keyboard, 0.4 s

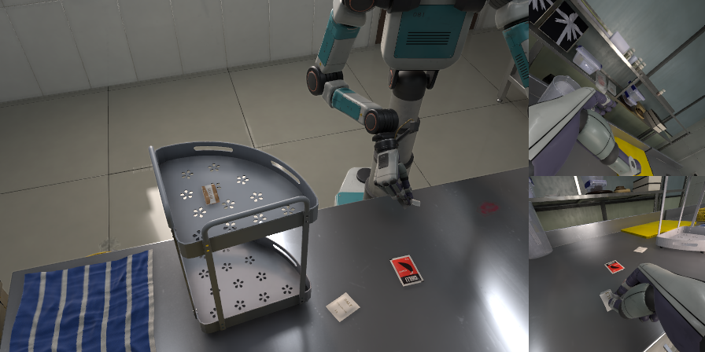R 365 946 848, 58 72 -38, -54 -1 -84, 0, tips 17 49 122, 15 65 123, 6 35 84, -8 28 68, -16 30 58. L 580 486 661, -91 8 -41, -41 -6 91, 93, tips 15 10 122, 21 -103 119, 4 -105 123, -13 -106 119, -28 -101 98. Camera 1003, -2 71 70, 100 3 0

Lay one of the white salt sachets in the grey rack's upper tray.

R> r6 ring 0 0 -2 little 0 1 0 L> d1
